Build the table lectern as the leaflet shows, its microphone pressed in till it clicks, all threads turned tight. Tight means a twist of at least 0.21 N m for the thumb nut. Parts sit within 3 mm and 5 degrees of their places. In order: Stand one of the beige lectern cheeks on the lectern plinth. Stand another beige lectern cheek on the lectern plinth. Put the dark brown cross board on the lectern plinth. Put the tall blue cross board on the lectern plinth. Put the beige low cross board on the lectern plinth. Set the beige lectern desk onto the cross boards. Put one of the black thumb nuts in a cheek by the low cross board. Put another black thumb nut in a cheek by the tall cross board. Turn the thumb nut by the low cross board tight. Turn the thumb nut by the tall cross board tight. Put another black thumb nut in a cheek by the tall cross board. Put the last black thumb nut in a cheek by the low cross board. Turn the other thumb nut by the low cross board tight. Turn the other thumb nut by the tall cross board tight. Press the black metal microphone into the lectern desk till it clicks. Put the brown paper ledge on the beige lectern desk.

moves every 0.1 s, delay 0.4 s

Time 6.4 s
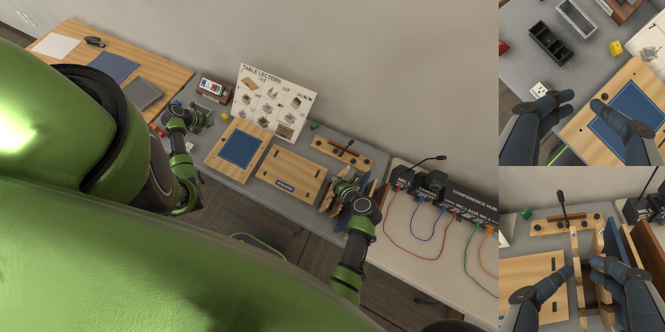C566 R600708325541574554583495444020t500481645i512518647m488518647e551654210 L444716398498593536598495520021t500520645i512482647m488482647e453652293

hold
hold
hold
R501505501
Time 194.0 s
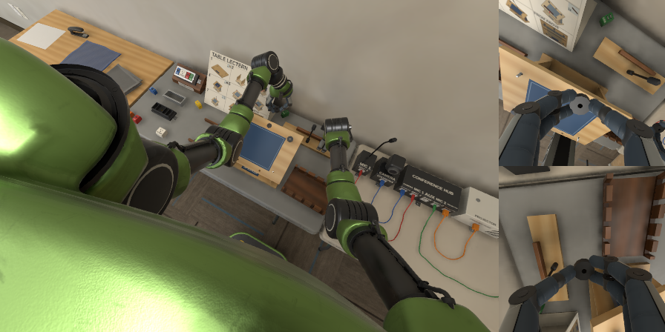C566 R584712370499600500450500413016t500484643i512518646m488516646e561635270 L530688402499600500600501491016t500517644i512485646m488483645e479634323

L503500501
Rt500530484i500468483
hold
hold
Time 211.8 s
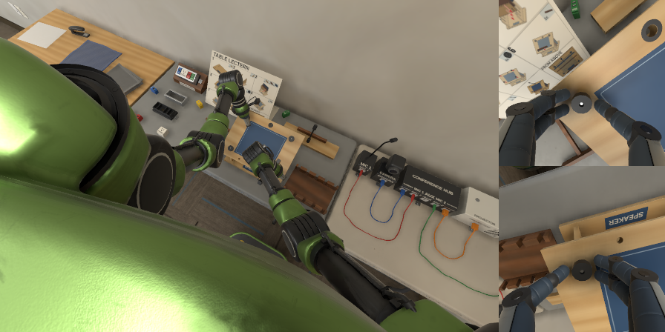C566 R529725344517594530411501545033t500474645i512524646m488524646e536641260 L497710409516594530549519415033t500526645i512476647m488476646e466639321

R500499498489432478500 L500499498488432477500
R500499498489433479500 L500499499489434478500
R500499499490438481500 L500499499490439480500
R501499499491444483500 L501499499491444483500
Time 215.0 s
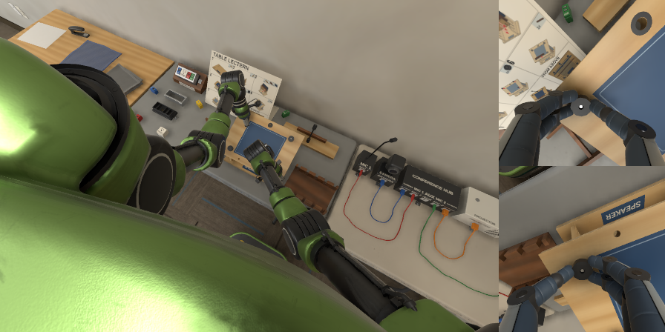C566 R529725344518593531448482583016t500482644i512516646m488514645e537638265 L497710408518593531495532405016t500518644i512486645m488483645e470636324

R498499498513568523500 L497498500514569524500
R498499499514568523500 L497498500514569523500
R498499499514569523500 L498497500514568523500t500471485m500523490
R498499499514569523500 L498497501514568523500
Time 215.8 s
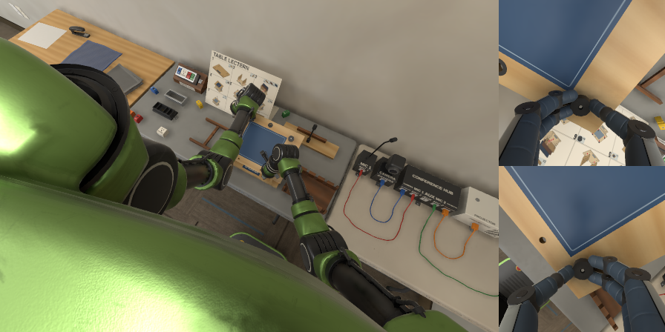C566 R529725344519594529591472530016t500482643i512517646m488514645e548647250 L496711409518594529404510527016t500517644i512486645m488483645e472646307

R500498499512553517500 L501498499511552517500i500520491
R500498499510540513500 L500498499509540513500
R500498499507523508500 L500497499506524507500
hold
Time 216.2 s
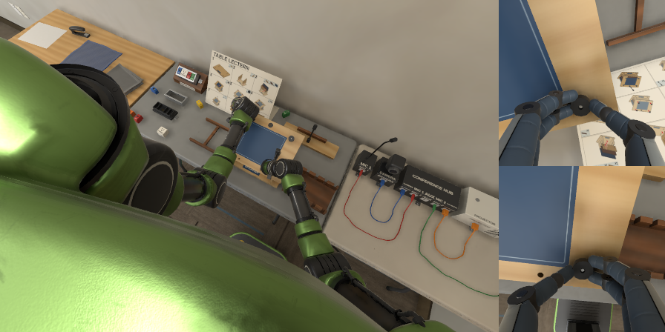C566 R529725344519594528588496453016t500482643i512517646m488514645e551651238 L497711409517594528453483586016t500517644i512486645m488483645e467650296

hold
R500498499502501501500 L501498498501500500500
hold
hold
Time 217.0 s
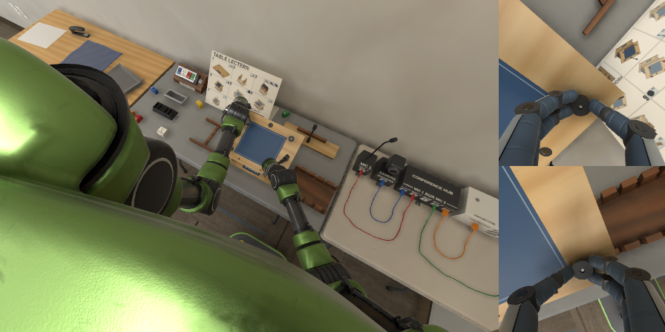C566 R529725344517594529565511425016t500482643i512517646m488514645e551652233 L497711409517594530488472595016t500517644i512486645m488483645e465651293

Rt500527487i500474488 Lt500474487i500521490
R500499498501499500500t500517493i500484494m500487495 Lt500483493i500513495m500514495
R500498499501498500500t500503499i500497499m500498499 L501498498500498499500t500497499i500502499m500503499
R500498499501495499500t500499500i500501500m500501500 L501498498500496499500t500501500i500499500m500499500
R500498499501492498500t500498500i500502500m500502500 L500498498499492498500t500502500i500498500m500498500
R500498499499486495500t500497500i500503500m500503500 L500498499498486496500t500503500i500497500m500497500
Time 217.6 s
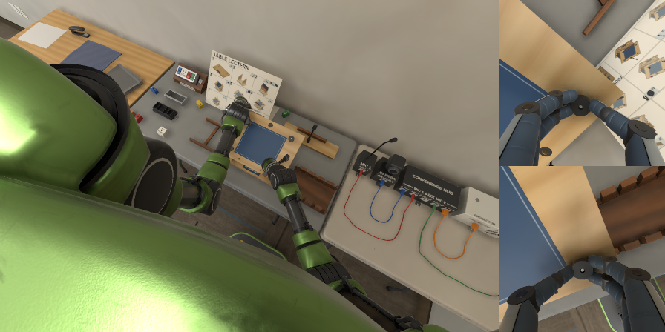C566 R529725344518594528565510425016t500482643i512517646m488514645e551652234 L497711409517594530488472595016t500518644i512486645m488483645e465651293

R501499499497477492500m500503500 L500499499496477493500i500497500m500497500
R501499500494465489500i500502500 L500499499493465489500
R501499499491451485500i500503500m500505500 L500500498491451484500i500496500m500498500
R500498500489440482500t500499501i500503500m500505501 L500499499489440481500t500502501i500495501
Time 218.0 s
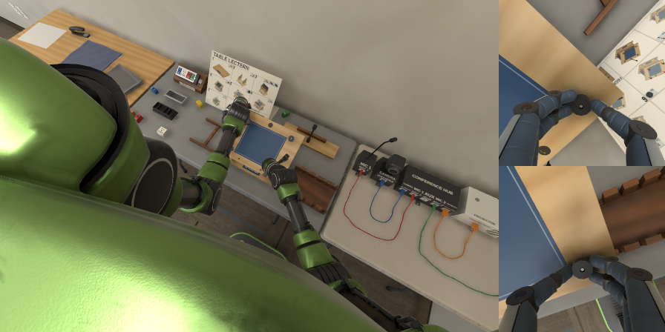C566 R528725344517594529570509429021t500479644i512520646m488516646e551652234 L497710409517594530482473595022t500521644i512484645m488480646e466651294

R499498500488434480500t500498501 L500499499488434480500m500498501
R499499500487432479500m500503501 L500498500488432479500t500502501i500497501
R500499499487432479500i500501500 L500499499488432479500t500502500
R500499498487432478500t500499500 L499499498487432479500
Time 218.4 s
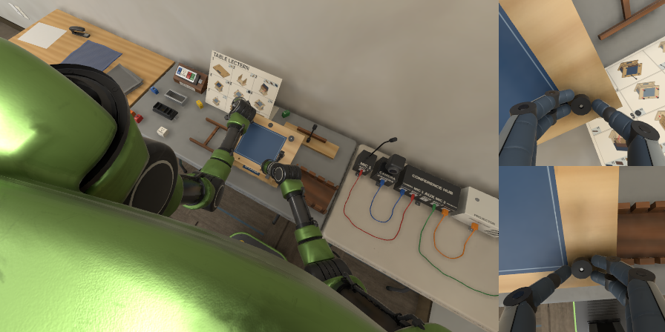C566 R529725344518594529591495458026t500478644i512522646m488519646e551651238 L497710409518594529448484584026t500522644i512481645m488478646e468650297

R501499498486432478500 L499499497486432479500t500501500i500499500
R501499498486432478500 L500498497486432478500
R501499498486432478500t500499501 L500498498487432478500
R501499498487432478500 L500498498487432478500
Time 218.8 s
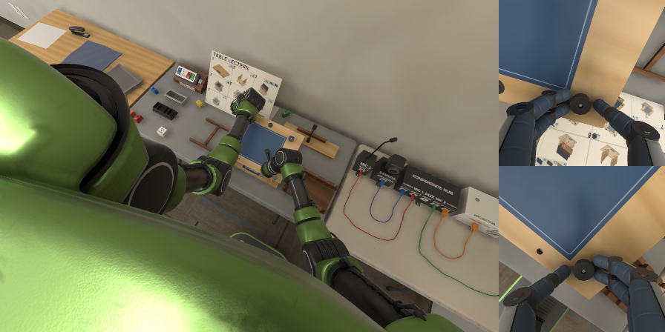C566 R528725344517594531583469546031t500476645i512524646m488523647e548646254 L497711409518593531402515510031t500525645i512477646m488476647e474643311

R501498498487432477500m500501500 L500498498487432478500
R501499498487433477500 L501498498487432478500
R501499499487433478500 L501499498487432478500
R500499499487432478500 L500499498487432477500
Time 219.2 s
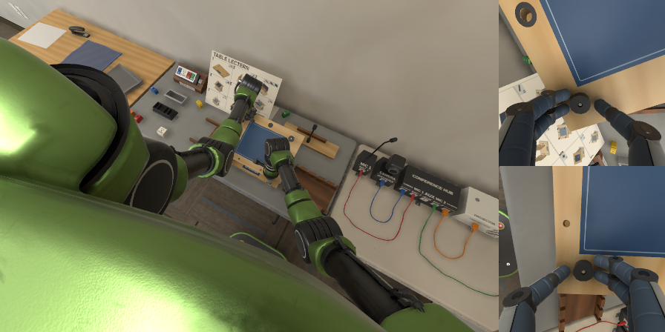C566 R529725344517594530513467594032t500475645i512524646m488524647e542640264 L497711409517593531433534434032t500526645i512476647m488476647e474638322

R501499499488432478500 L500498498487433477500
R501499498488432478500 L500498498488433477500
R501499498488432478500 L501498499488432478500
R501499499488432478500 L501499498488432478500
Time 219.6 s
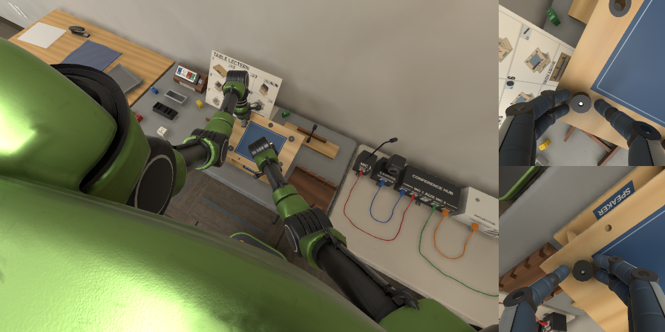C566 R529725344517594530434488574032t500475646i512524646m488524647e536638264 L497710409516594531513529405033t500526645i512476647m488476647e469637324

R501499499488432478500 L501499499488432477500
R501499499488432478500 L500499499488432477500
R500499498488432478500 L500499499488432477500
R500499499489434479500 L500499498489434479500
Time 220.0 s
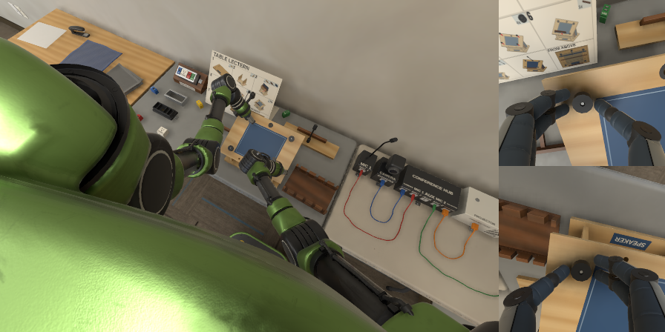C566 R529725344517594529401517501033t500475646i512524646m488524647e538644253 L497710409516594530583504444033t500526645i512476647m488476647e464643315

R500499499490439481500 L500499498490439481500
R501499499491445483500 L500499499491445483500
R501499499494459488500 L501498500494459487500
R501499500498476493500 L502498500498477492500
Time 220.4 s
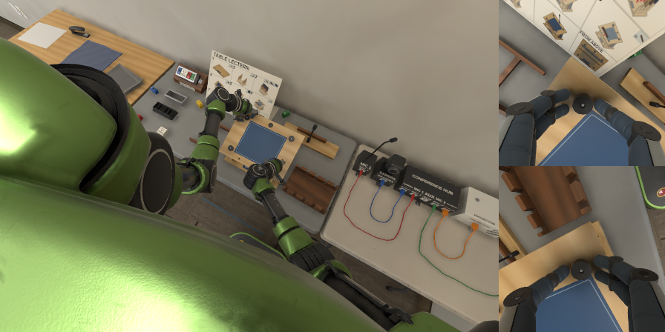C566 R529725344517594528431532435033t500474646i512524646m488524647e542649243 L497710409517594529597479513033t500526645i512476647m488476647e462647305

L501498499500491497500
hold
R500499499500500500500
hold
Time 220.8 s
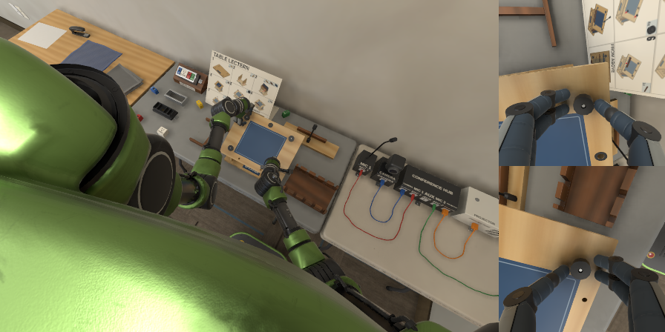C566 R529725345518594529499530405033t500474646i512524646m488524647e548652234 L497710410517594529558466574033t500526645i512476647m488476647e463651295

Rt500502500m500499500 Li500501500m500501500
R501499498500501501500t500506500i500495500m500495500 Lt500495500i500505500m500506500
R501500498500502501500 L501499499500502501500
R501500498501505502500t500506500m500495500 L500499499501505502500t500495500i500505500m500506500
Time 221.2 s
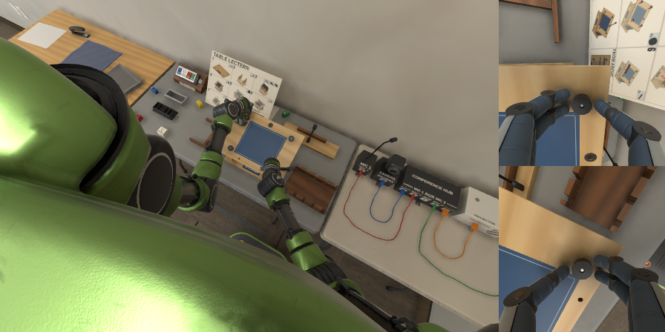C566 R529725345518594530503530405033t500475646i512524646m488524647e549652234 L497710409517594530554466577033t500526645i512476647m488476647e463651295

R500500499502508502500t500501500i500495500m500495500 L500499499502508503500t500495500i500504500
R500500498503515505500t500506498i500497499m500497499 L500499498503515505500t500491497i500507498m500507498
R501500498504525508500t500515494i500491497m500491497 L500499498504525508500t500479490i500515494m500517493
R501500498507539512500t500518492i500489496m500490496 L500500498507539512500t500471484i500520490m500523489
R501500498510553516500t500520491i500488495m500489495 L500500497509553516500t500475487i500515493m500520491
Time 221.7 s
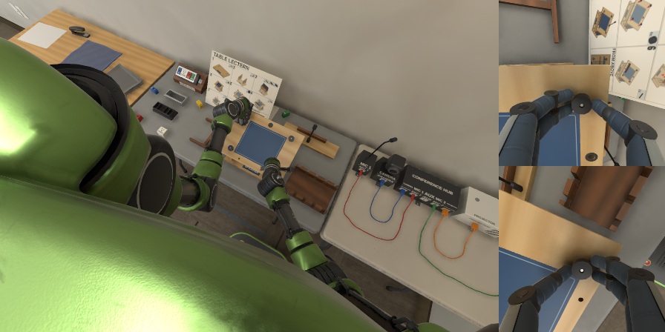C566 R529725345517594530499530405023t500480646i512520646m488519647e548652234 L497710409517594530557466575023t500521645i512481647m488482647e463651295

R501499497512563519500t500521490i500485494m500488495 L500499497511562519500t500475488i500515494m500521491
R501499496513567521500t500523489i500484493m500486494 L500499496512567521500t500474487i500516493m500522490
R501499496513569521500t500525488i500482493m500485494 L500499497512569521500t500472486i500518493m500524490
R501499496512569521500t500526487i500481492m500484493 L500499497512570522500
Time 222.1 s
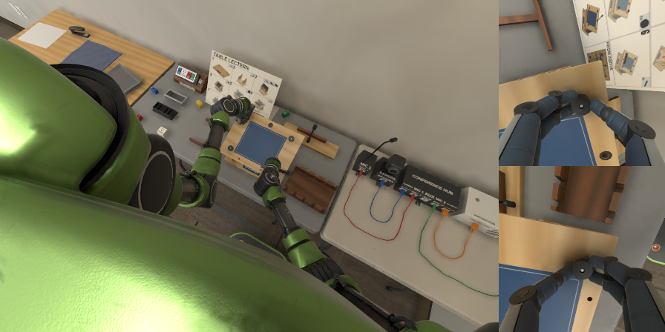C566 R529725345517594529465534413017t500482645i512518646m488515645e545651238 L497710409516594530582470550016t500518644i512486644m488483646e462649300

R500499496512569521500 L499499496512569522500
R500500496512569522500 L499499496512569522500
R499500495512569522500 L498499497511569522500t500474487i500517493m500523490
R499500496511569522500t500526487i500480492 L498499497511569523500
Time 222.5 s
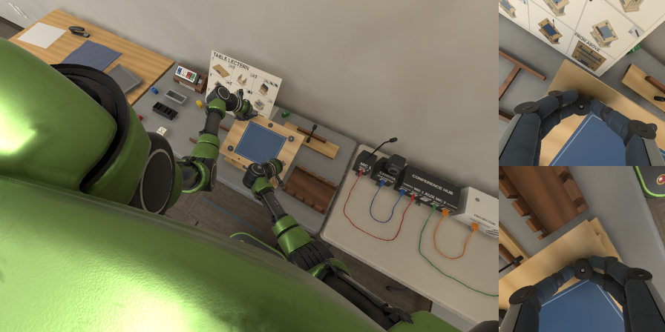C566 R529725345517594531408526471016t500482644i512517645m488515645e538645251 L497710409516594531596492472016t500518644i512486645m488483646e463644313

R498500496511569522500 L498499497511569523500t500475488i500516493m500522490
R498499496511569523500i500479491m500482492 L498499497512568523500m500522491
R498499497512568523500 L498499498512568523500t500476489
R498499497512568523500 L498499498512568523500
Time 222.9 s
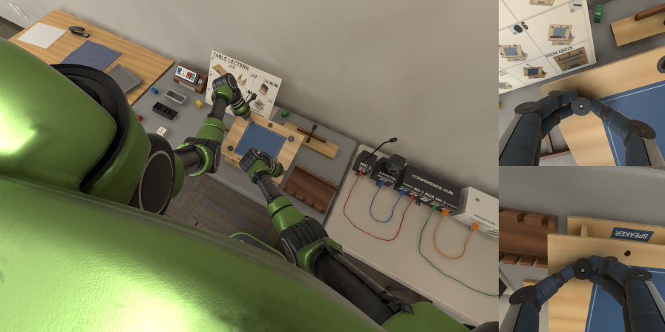C566 R529725344517593532414499551016t500483644i512518645m488515645e535639263 L497710409518593531543521412016t500518644i512486645m488483646e467638323

R498499498512568523500 L498499499512568523500i500515494
R498499498513568523500 L498499499512568523500
R498499499513568523500 L498499499513568523500
R498499499513569523500 L499499500513568523500
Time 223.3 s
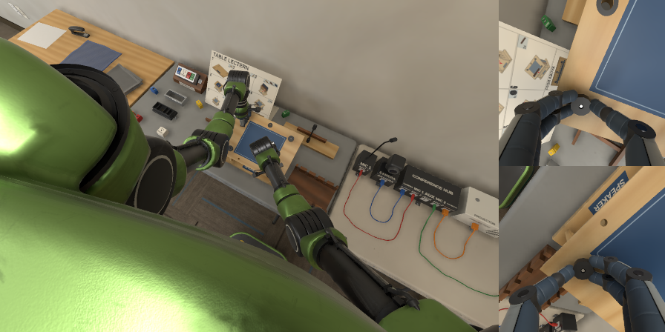C566 R529725344518593531481473594016t500483644i512518646m488515645e540639265 L497711408518593531459536416016t500518644i512486645m488483646e472637322

R498499499513569523500 L499498500513568523500
R499499500513568522500 L499498500513568523500t500478490m500521491
R499498500513568522500 L500498500513568522500
R500498500514568522500 L500499500514568522500
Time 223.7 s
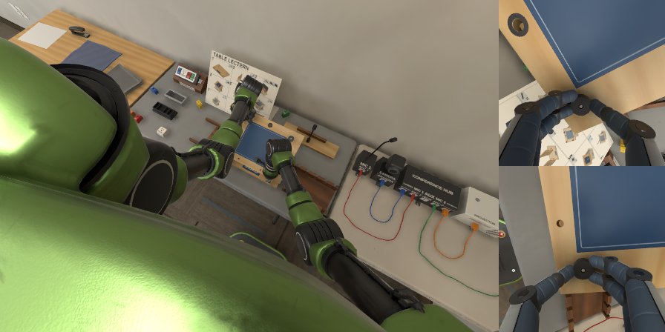C566 R529725344518594530562465570016t500483644i512518646m488515645e547645256 L496711409518594530405525480016t500518644i512486645m488483646e474642313

R500498500513563521500 L500499499513563520500
R500498499512556518500 L500498499512556518500i500514494
R501499499511550516500 L500499499511550516500
R500498499508537512500 L500498499508537512500
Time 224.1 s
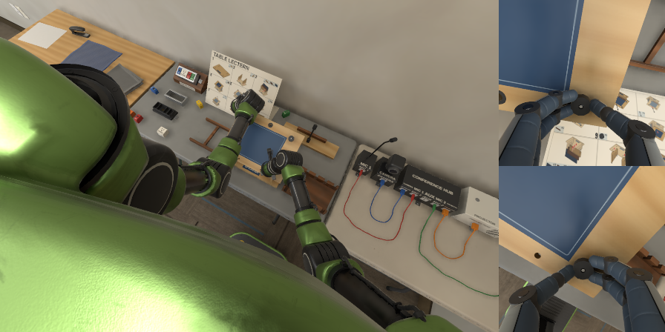C566 R529726344518594529598482495016t500483644i512518646m488515645e550650242 L497711409518594529419497559016t500518644i512486645m488483646e470648301

hold
hold
R501499498501502500500 L501499499501502500500
hold
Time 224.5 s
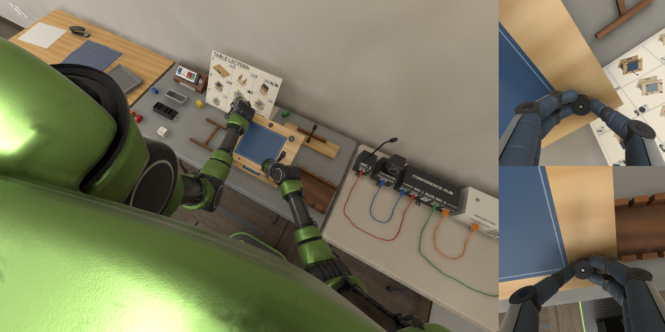C566 R529725344518594529574507433016t500483644i512518646m488515645e551652234 L497711409517594529477475594016t500518644i512486645m488483646e466651294

hold
R501498498500499499500t500524489i500480492m500483493 L500498498501499500500t500480492i500513495m500519492
R501498498500497499500t500511496i500491497m500492497 L500498498500497499500t500491497i500506498m500509497
R501498498499493498500t500499500i500501500m500501500 L501498498499493498500t500501500i500499500m500499500
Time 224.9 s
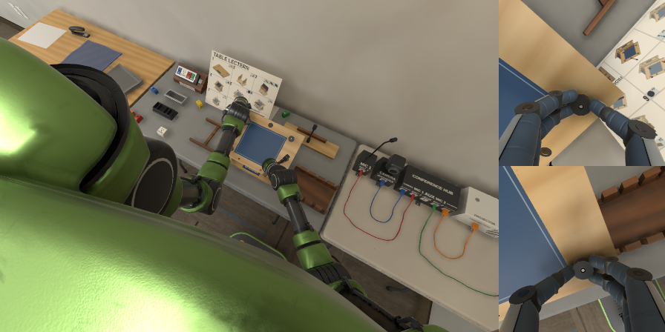C566 R529725344517594529566511425016t500483644i512518646m488515645e551652234 L497711409517594529488472595016t500518644i512486645m488483646e465651293

R501499498498488496500t500498500i500502500m500502500 L501499499498488496500t500501500i500498500m500498500
R500499499496479493500t500498500i500503500m500503500 L500499499497480494500t500502500i500497500m500497500
R500499499494470490500t500498500i500503500m500504500 L500499498495470491500t500503500i500496500m500497500
R500500499492456486500 L500499498492456486500t500503500m500497500
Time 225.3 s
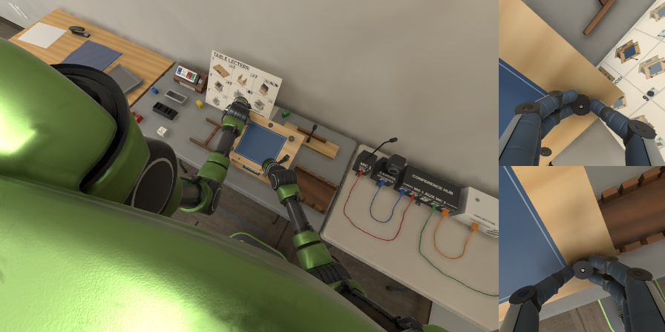C566 R529725344518594530567511427017t500482644i512518646m488515645e551652233 L497711409517594530486472595018t500519644i512486645m488483646e465651293

R500500499489444483500i500501500 L500499499490443482500i500496500m500497500
R500500499488436480500t500499500 L500499500489435480500i500496501m500497500
R500499499487433479500 L500499500488433479500
R500499498487432479500 L500499499487433479500
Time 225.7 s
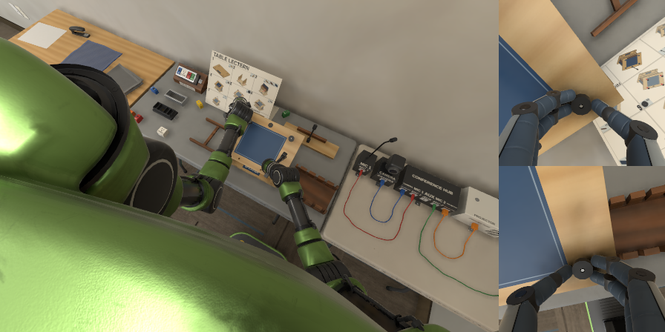C566 R529725345518594530585500447024t500479645i512522646m488519645e551651238 L497711409517594530460479589024t500522645i512482645m488479647e467650296

R500500498486432479500t500499500 L500499498487432479500t500501500
R500500498486433479500 L500499498487432479500i500499500m500499500
R501499498486433478500 L500499498487432479500
R501499498487433478500t500499500 L500499498486433478500
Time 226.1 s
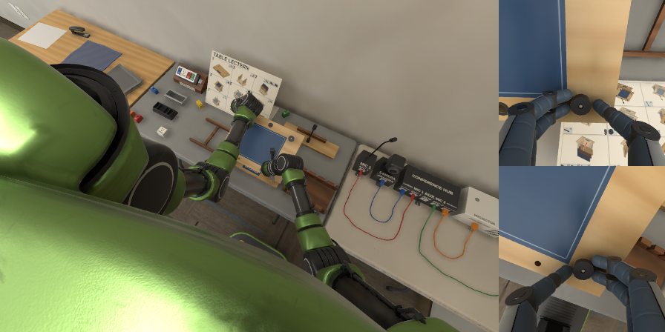C566 R529725345518593531595475520026t500478644i512522646m488520645e549648250 L497711409518593531407506537029t500524645i512478646m488476647e472646307

R501499498487433478500 L500499498486433478500i500499500
R501499498487433478500 L501499498487433477500
R501499498487433478500 L501499498487433478500
R500499499487433478500 L501499498487433477500
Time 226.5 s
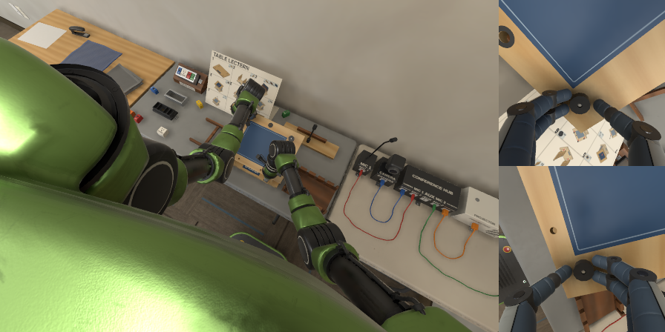C566 R529725344517594531541465584026t500478644i512522646m488520645e544641262 L497711409517593531415530457031t500524645i512478646m488476647e475639319

R500499498487433478500 L501499498487433477500t500500501
R501499499487433478500 L501499498487433478500
R501499499488433478500t500501500 L501499498487433478500
R501499499488433478500 L501499499488432478500
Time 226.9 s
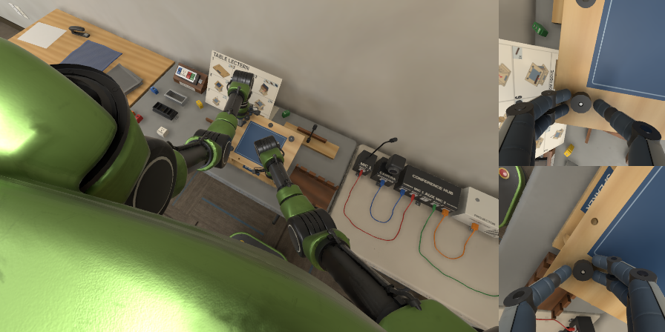C566 R529725344517594530459479589027t500477644i512522646m488520645e538638265 L497711409516594531482534408031t500524645i512477646m488475646e471636325

R501499498488433478500 L501499499488432478500t500501500
R501499499488433478500 L501499499489432478500
R501499499488433478500 L500499499489432478500
R500499499489433478500 L500499499489433478500
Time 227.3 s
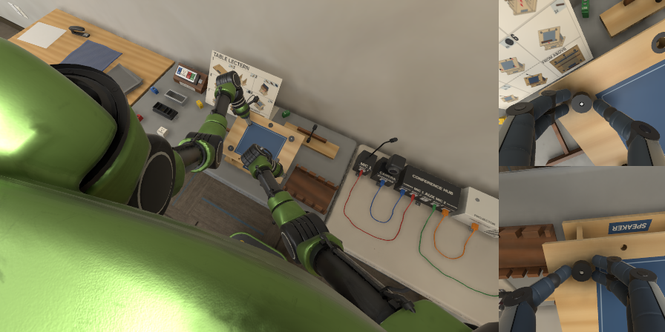C566 R529725344517594530405507531026t500477644i512522646m488520645e536642258 L497711409516594530562514422031t500524645i512477646m488475647e465640320

R500499499489433479500 L500499499489434478500
R500499499490437480500 L500499499490438480500
R500499499490442482500 L500499499491442482500
R500499499493454486500 L501498499493454485500
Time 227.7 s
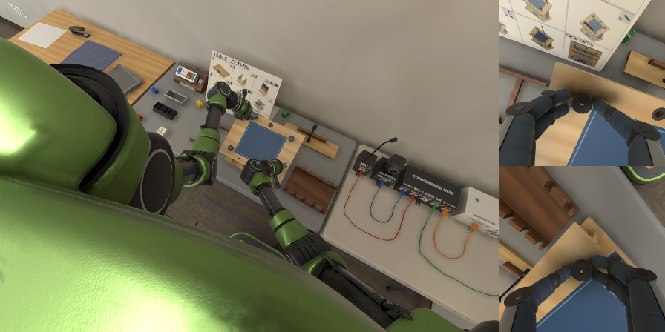C566 R529725344517594529418530452026t500478644i512522646m488520645e541648245 L497711409516594529599485493031t500524645i512477646m488475647e463647307

R500499500496472492500 L501498500497472490500
L501498500
Li500499500
Rt500499500i500501500m500502500 Lt500501500
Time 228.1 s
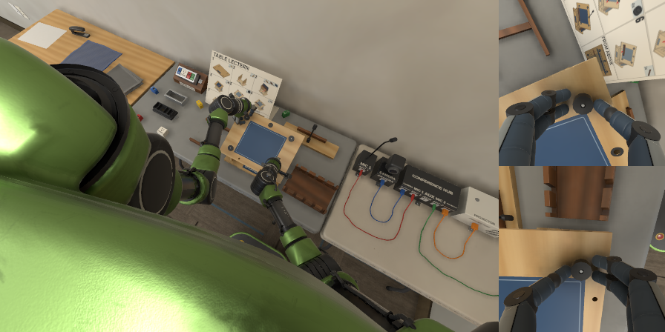C566 R529725345518594529480532407027t500477644i512522646m488520645e547651236 L497711409516594529572468562031t500525645i512477646m488475647e463650297

Rt500498501i500502501m500503501
Rt500502501i500497501m500498501 Lt500493500i500507500m500507500
R501499498501502501500 L500499498500502501500t500497500i500502500m500502500
R501500498501504501500t500504500i500495500 L500499498500504502500t500486495i500511497m500511497
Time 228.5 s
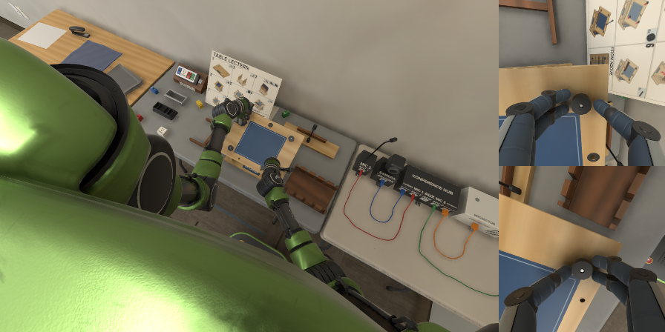C566 R529725345518594530498530405026t500478644i512522646m488520645e548652234 L497710410518594530558465574032t500525645i512476646m488475647e463651295

R501500499501507502500t500502500i500495500m500496500 L500500499501507503500t500501500i500504500m500505500
R501500499502513504500t500499500i500495500m500496500 L500500499502513504500i500503501
R501500498504523507500i500495500m500496500 L500499498504522507500t500495499i500501500m500503499
R501500498507535511500t500513496i500491497m500492498 L500499498507535511500t500478491i500513495m500513495
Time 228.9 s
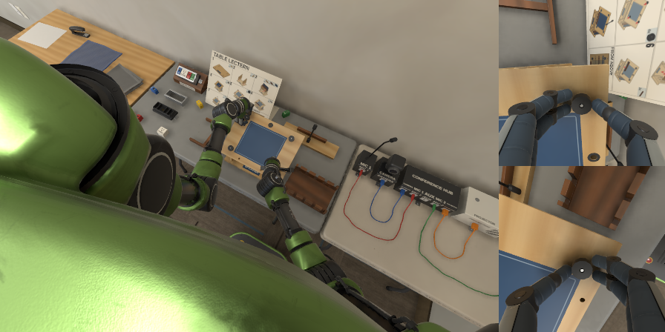C566 R529725345517594530497531405025t500479645i512521647m488520646e548652234 L497710409517594530559465573025t500521645i512480646m488479647e463651295

R501500499510549516500t500528487i500483492m500483492 L500499499509549516500t500465481i500523488m500523489
R501500499512560519500t500539477i500474486m500474486 L500499498511560519500t500464479i500525488m500525488
R500500498512566520500m500473486 L500499497512566521500i500525488m500527487
R500499498512567520500m500472486 L500499497512567521500
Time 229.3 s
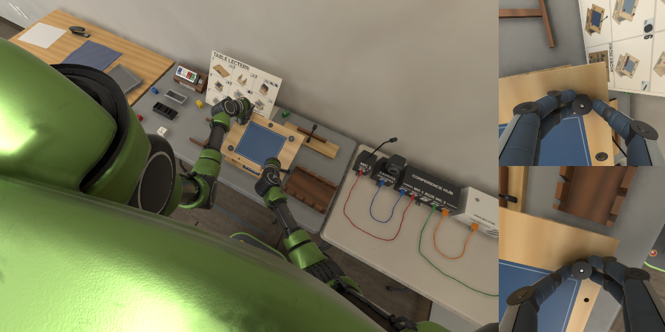C566 R529725345517594529477533408021t500477646i512516647m488516646e547651237 L497710410517594530574468560020t500521645i512484646m488484646e463650298

R500499498512567520500t500535480 L499499497511567521500
R500499498512567521500 L499499497511567521500
R500499498512568521500 L499499497511568522500
R500499498512568521500 L499499497511568522500
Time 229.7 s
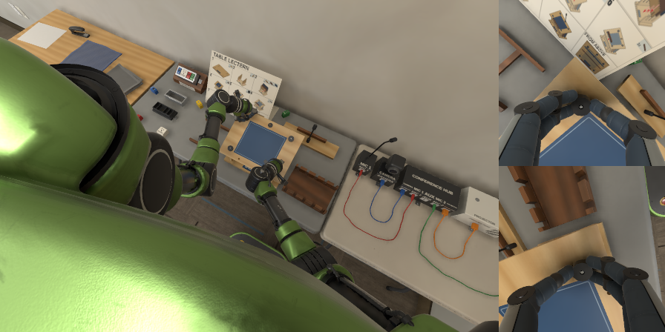C566 R529725344517594530418530451016t500482644i512514645m488516646e540647247 L497711409516594531599485493016t500518644i512486645m488484645e462645310

R500499498511567521500t500533482i500477489m500473487 L498499497511567522500
R500499498511567521500 L498499497511567522500
R500499498512567521500t500529485i500480491m500476489 L498499498511567523500
R500500497512567521500t500525488i500483493m500479491 L497499498512567523500
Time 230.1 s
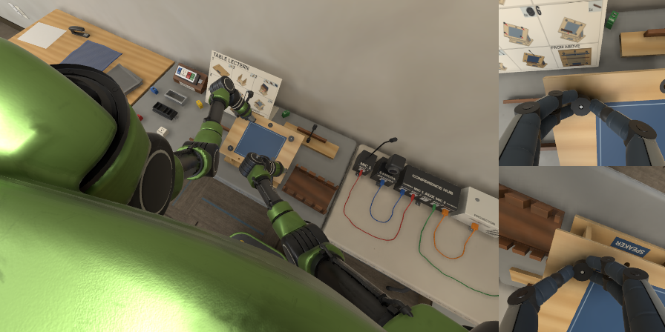C566 R529725344517594531405507530016t500482644i512514645m488516646e535641260 L497711409517593531563514424016t500518643i512486645m488484645e466639322

R500500498512567521500t500527487i500482492m500478490 L497499499512567523500
R500500498512567522500 L498499499512567523500
R500500498512567522500t500530485i500479490m500474488 L498499499512567523500
R500500498511561520500t500532482i500476488m500471486 L498498499512561521500
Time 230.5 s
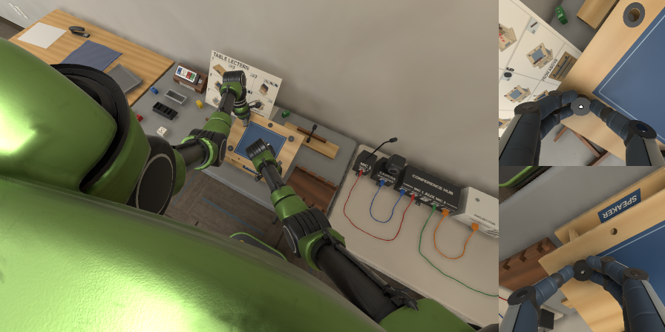C566 R529725344518593531457479588016t500482644i512514645m488516646e538638266 L497711409518593531485533407016t500518643i512486645m488484645e472636324

R500499498509549517500t500533480i500474487m500470484 L498498500509549517500
R500499498507538513500t500533481m500470485 L498498500507538513500
R500499498506532511500 L499498500506531511500
R500499497506529510500 L499498500507529510500
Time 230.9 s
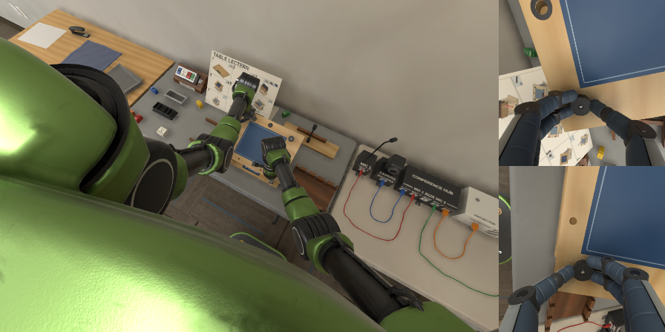C566 R529725344518594530539465585016t500483644i512514646m488517646e545642260 L497711409518594530417531454016t500518643i512486645m488484645e474640317

R500500498506529509500 L499498500507529510500
R500500497506529509500 L499498500506529510500
R500499497506529509500 L500498500506529510500
R500499497506529510500 L500498500506529510500m500528486
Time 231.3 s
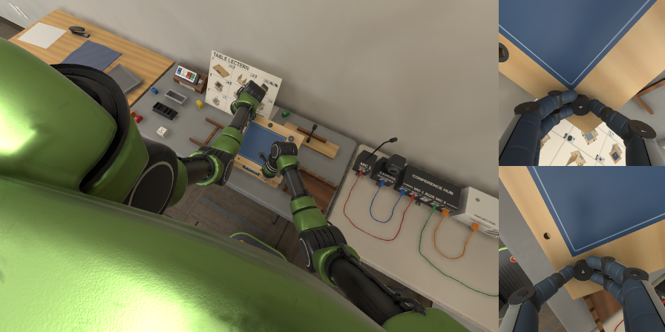C566 R528725344518594529578468554015t500483643i512514645m488516646e548646254 L496711409518594529402518500016t500518643i512485645m488483645e473644311

R500499497506529510500 L500498500507529510500
R500500497506529510500 L500498499506530510500
R500500497506529509500 L500498498506529509500
R500500497505525508500 L500499497505525508500
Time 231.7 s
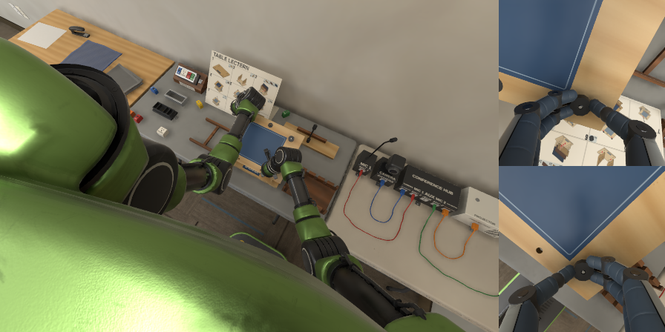C566 R528725344518594530594475523015t500483643i512514646m488516646e549648248 L496711409517594529406507534016t500517643i512485645m488484645e472646305

R500500497504516505500 L499499497504516505500
hold
Lt500469482i500528487m500525487
hold
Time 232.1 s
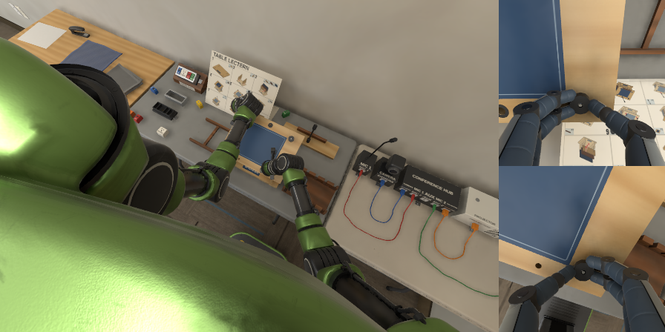C566 R528725344518594529598485488014t500484643i512514645m488517646e550650242 L496711409517594529424494564015t500516643i512484646m488486645e469648300

hold
L499500497502509503500
Rt500532482m500469484 L500500497504518506500
L499499497505525508500
